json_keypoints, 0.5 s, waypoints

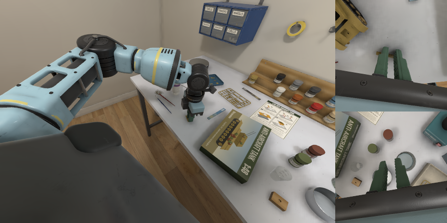R 599 -292 202, 36 25 -90, 57 -82 0, 16. L 547 196 15, 2 -1 -100, -64 -77 0, 12. Base. Head 40 47. Camera 213 51 431, 52 44 -73, 64 -77 0
{"right": {"points": [556.2, -321.9, 310.6, 589.0, -277.7, 202.4, 609.3, -307.2, 202.5]}, "left": {"points": [544.8, 196.7, 135.3, 536.6, 183.3, 15.3, 557.0, 208.1, 15.4]}, "base": [0.0, 0.0, 0.000], "head": [0.697, 0.820]}

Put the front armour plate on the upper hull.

{"left": {"points": [544.8, 196.6, 133.1, 536.7, 183.3, 13.0, 557.0, 208.0, 13.2]}, "base": [0.0, 0.2, 0.000]}
